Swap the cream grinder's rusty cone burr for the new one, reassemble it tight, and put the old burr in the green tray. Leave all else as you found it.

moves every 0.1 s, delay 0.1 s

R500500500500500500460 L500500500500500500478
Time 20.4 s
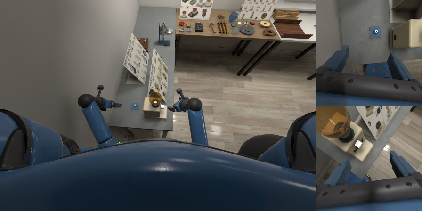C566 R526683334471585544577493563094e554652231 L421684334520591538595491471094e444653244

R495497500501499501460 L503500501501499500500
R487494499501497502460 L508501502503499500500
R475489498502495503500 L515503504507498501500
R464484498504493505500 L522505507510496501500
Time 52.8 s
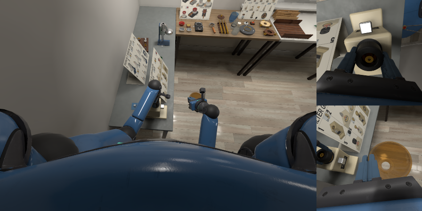C566 R550674338481571568596500526004e548650221 L492703343500600500479500402058e458647272

L500496500500447500500
L500496500500447500500
L499499500500447500500
L499501499500459500500
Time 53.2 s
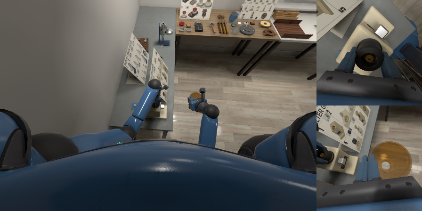C566 R550674338481571568596500526004e548650222 L493702344500600500548500412058e458647273

L500501499500481500500
hold
hold
L500500499500500500500
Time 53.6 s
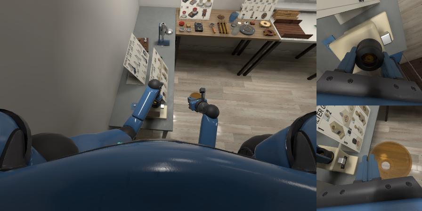C566 R550674338481571568596500526004e548650221 L493702344500600500576500436058e458647272

hold
hold
L500491500
L499482500
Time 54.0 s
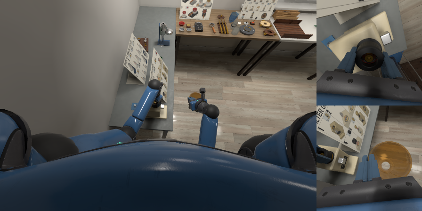C566 R550674338481571568596500526004e548650221 L493702344500600500577500436058e458647272

L498478499
L494478497500499500500
L481483492500496500500
L467490485499493500500
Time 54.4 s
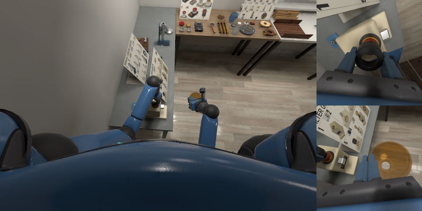C566 R550674338481571568596500526004e548650221 L488692342500600501578500438058e456648270

L457498480499491500500
L451505479500489501500
L450511478500488501500
L453515479500487500500
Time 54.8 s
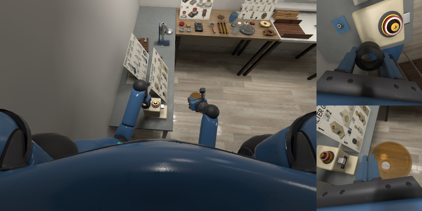C566 R550674338481571568596500526004e548650221 L471692334500600500586500449058e450651261

L458525481500488500500
L463534484500489501500
L470542487500490501500
L476547490500492501500
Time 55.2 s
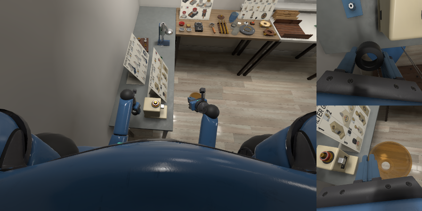C566 R550674338481571568596500526004e548650222 L453705327501600500594499466058e445653249

L482551493500494501500
L487553495501496500500
L492553497501498500500
L496551498500498500500
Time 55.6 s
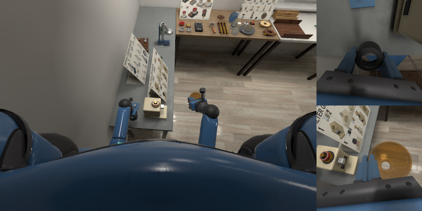C566 R550674338481571568596500526004e548650221 L446728323501600500596499474058e444653245

L498542499
L499531500
L500520500
L500512500
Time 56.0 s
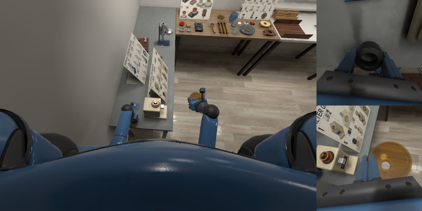C566 R550674338481571568596500526004e548650221 L445745323500600499597499475058e444653250

L500506499
hold
hold
hold
L501500500500500500514
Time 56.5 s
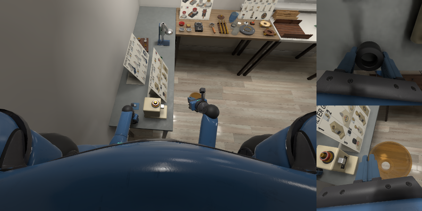C566 R550674338481571568596500526004e548650222 L445747323500600500597500475058e444653252

hold
L500500500
hold
hold
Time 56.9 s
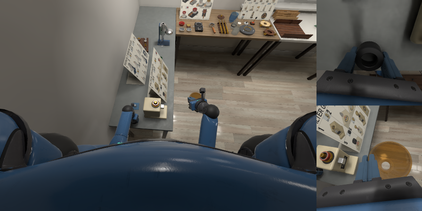C566 R550674338481571568596500526004e548650221 L445747323500600500597500475063e444653251

hold
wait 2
L500492500
L500484500500500500488
L500480499501500500500
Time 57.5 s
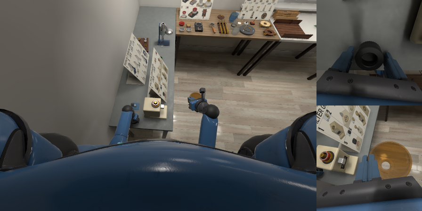C566 R550674338481571568596500526004e548650221 L445746323500600500597500475072e444653251

L500476500502500500500
L502468501506500499500
L505461502510501497500
L510456502513502496500
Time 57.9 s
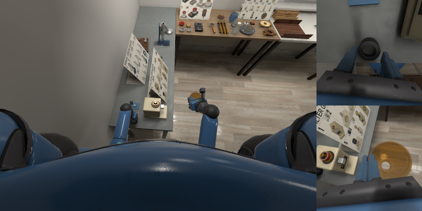C566 R550674338481571568596500526004e548650221 L446732323502600507597500475060e444653240

L515453502514504496500
L524457502514507496500
L531465501514509496500
L537473502513511495500
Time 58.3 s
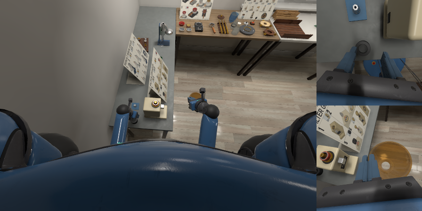C566 R550674338481571568596500526004e548650222 L454713324509596527594501467060e443651228

L541478504512513494500
L542480511512512494500
L543479518512511493500
L543478525512509492500
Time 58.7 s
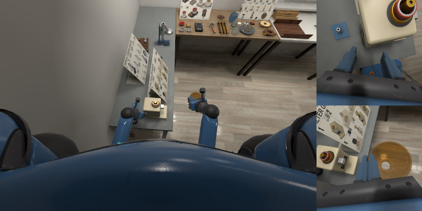C566 R550674338481571568596500526004e548650222 L471703328522588542587501451060e439651226

L541478529512507491500
L537479531512506491500
L532481530510504492500
L524486523507502494500
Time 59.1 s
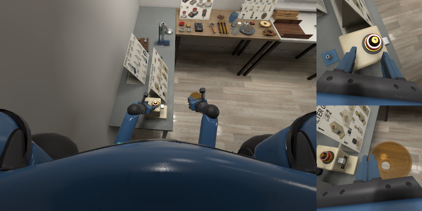C566 R550674338481571568596500526004e548650221 L488694340537576553582500443060e441652235

L515490515505502496500
L507495507503501498500
hold
hold
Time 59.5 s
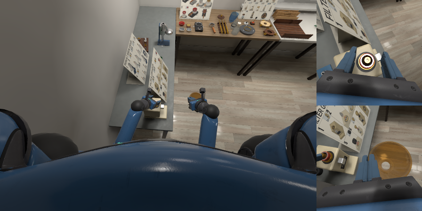C566 R550674338481571568596500526004e548650221 L494690346541571557581500441060e442653237

hold
L500506500
L500513500
L499517500
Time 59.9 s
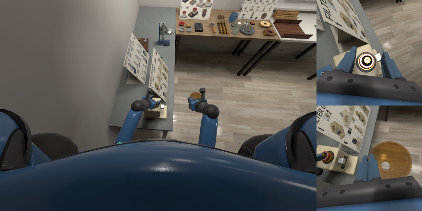C566 R550674338481571568596500526004e548650222 L494691346541571557581500441060e442653238

L499518500
L500516500
L500512500
L500507499
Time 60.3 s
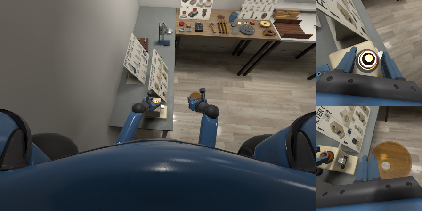C566 R550674338481571568596500526004e548650221 L494699346541571557581500441060e442653237

hold
L500500500
L500500500500500500477
hold
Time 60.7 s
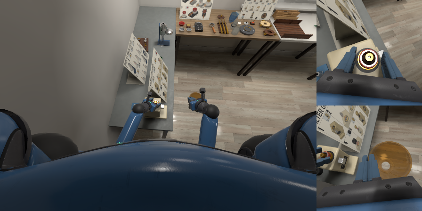C566 R550674338481571568596500526004e548650221 L494701346541571557581500441060e442653238

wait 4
L500499500500500500493
hold
hold
hold
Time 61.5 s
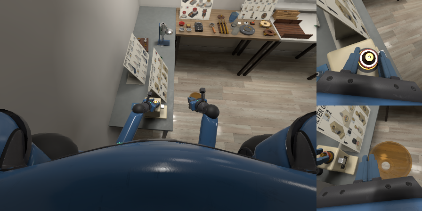C566 R550674338481571568596500526004e548650221 L494701346541571557581500441044e442653237

L500493500
L500486500
L500481500
L499479500
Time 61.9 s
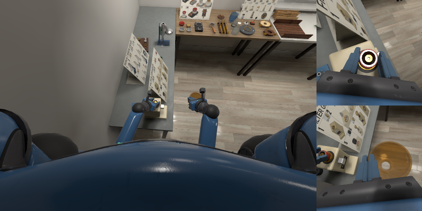C566 R550674338481571568596500526004e548650221 L494697346541571557581500441044e442653237

L497479501
L494481503500498500500
L486490507500495500500
L477501512500493500500
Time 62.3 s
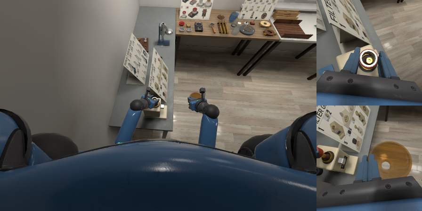C566 R550674338481571568596500526004e548650221 L492688347540571558582500443044e442653238

L471513515500492500500
L471520515500492500500
L479521510501494500500
L489519505501497500500
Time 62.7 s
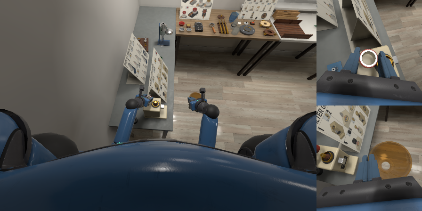C566 R550674338481571568596500526004e548650221 L479696353533571563588500453044e443653238

L497515501
L500509499
L500504499
hold
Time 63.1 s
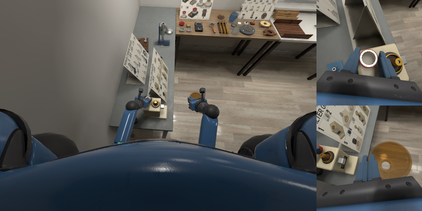C566 R550674338481571568596500526004e548650221 L478701353533570563589500454044e443653239

L500500500
hold
L500500500500500500516
hold
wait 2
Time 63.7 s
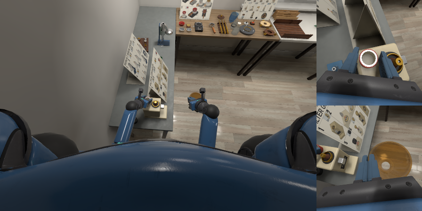C566 R550674338481571568596500526004e548650221 L478701354533571563589500454056e443653239

hold
hold
L500492500
L500485500499500501467
L500485498497503503500
